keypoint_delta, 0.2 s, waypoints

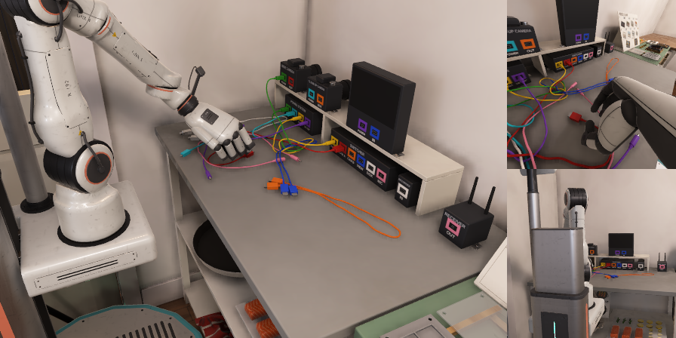R -52 609 1151, 30 88 37, 78 0 -63, 10, tips 24 44 155, 25 90 156, 9 62 105, -14 57 94, -31 55 85. Base. Camera 1504, 0 51 86, 100 1 0

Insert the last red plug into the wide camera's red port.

R501507499503501495496501501t500500500i500500500m500500500r500500500l500500500 B500499500
